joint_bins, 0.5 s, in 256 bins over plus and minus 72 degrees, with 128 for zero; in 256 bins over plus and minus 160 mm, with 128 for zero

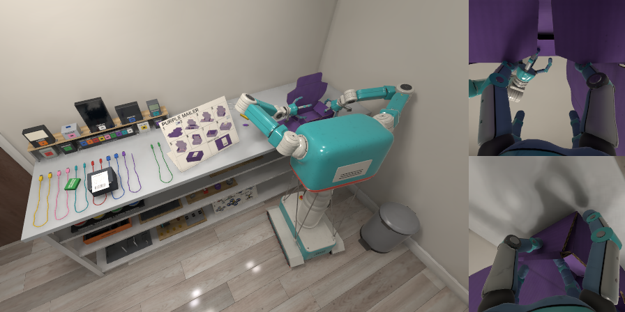R joints 80 81 -70 138 -118 71 163, 449 -252 60, 55 8 -83, -16 99 0, 27, tips 0 -17 120, 73 0 121, 0 23 122, -54 0 118. L joints 103 50 -108 112 86 25 -39, 451 -42 122, 14 -98 -13, 69 19 -70, 116, tips 0 62 124, 63 0 125, 0 -68 123, -68 0 124. Torso joints 297. Base. Camera -615 736 973, 66 -19 -73, -28 -96 0

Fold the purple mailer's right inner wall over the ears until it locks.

128 128 128 128 128 128 128 21 128 131 126 128 128 128 128 127 128 128 128 128 128 128 128 128 128 128 128 255 128 140 123 139 128 124 128 128 128 128 128 128 128 128 128 128
